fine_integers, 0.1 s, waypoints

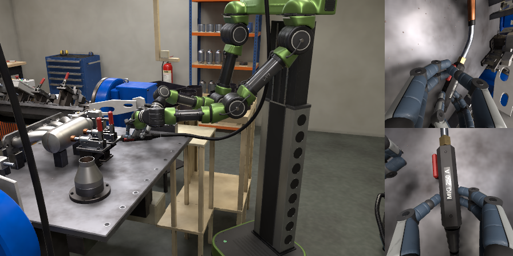R 621 -235 26, 49 -14 -86, -28 -96 0, 30, tips 0 -22 144, 12 25 146, -12 25 146. L 711 -181 63, 32 -56 -77, 13 -77 62, 0, tips 0 4 144, 12 -5 146, -12 -4 146. Camera 1154 1287 617, -45 -83 -33, -88 48 0
62120,-23540,2622,29328,-4116,8047,2972,0,-2214,14370,1151,2465,14564,-1151,2470,14560,71122,-18140,6267,24557,3077,3504,0,0,412,14420,1152,-495,14602,-1151,-443,14569

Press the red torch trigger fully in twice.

62088,-23583,1998,29381,-4102,7948,1626,0,72,13378,1152,381,13886,-1152,387,13887,70758,-20275,2910,24562,3072,3494,0,0,325,14362,1151,-385,14594,-1151,-356,14519
